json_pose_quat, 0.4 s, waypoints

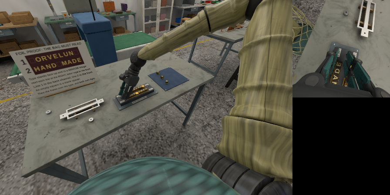R 626 -75 71, -10 48 -87, 98 19 -1, 25. Base. Camera 126 -30 543, 65 -25 -72, -36 -93 0
{"arm": {"position": [0.626, -0.075, 0.071], "rotation": [0.196, -0.616, -0.747, -0.157], "gripper": 0.025}, "base": [0.000, 0.000, 0.000]}

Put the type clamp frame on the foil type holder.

{"arm": {"position": [0.635, -0.003, 0.090], "rotation": [0.141, -0.622, -0.761, -0.116], "gripper": 0.069}}
